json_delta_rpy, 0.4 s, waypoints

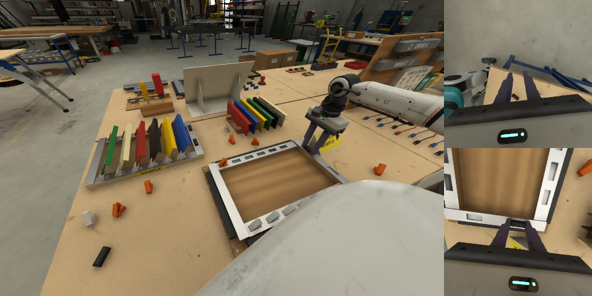R 307 -611 55, 0 0 -100, 97 -23 0, 41. L 391 350 167, 0 0 -100, 97 22 0, 29. Base. Head -34 43. Camera 139 -47 482, 60 -41 -68, -57 -82 0

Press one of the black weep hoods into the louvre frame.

{"right": {"position": {"x": 0.4, "y": 0.4, "z": 3.2}, "grip": 0.01}, "left": {"position": {"x": 0.0, "y": 0.3, "z": 0.4}}, "base": {"forward": -0.1, "left": 0.0, "turn_left": 0.0}, "head": {"pan": 0.1, "tilt": 0.0}}
